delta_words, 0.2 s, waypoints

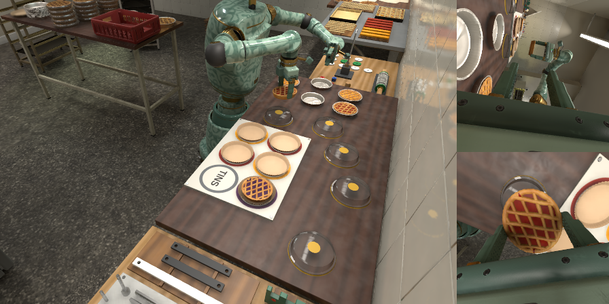R 247 627 1120, 3 100 1, 25 0 -97, 86. L 536 649 1498, -44 1 -90, -1 -100 0, 46. Base. Camera 790, 0 66 75, 100 0 0

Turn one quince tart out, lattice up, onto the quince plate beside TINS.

R left 36 down 2 near 42 cw 7 tipleft 1 close 2 L right 0 tipaway 0 B500500500
